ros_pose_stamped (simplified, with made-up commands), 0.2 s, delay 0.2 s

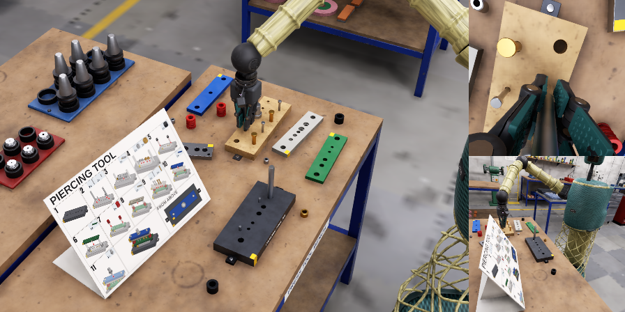R 782 -290 65, 0 0 -100, 92 -38 0, 12. Base. Camera 651 1275 1387, 8 -73 -68, -99 -10 0
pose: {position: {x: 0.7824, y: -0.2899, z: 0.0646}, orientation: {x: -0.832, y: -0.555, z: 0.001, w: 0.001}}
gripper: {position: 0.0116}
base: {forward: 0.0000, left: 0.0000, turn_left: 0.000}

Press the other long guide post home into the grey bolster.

pose: {position: {x: 0.7828, y: -0.2900, z: 0.0893}, orientation: {x: -0.832, y: -0.555, z: 0.001, w: 0.002}}
gripper: {position: 0.0000}
base: {forward: -0.0002, left: 0.0000, turn_left: 0.000}
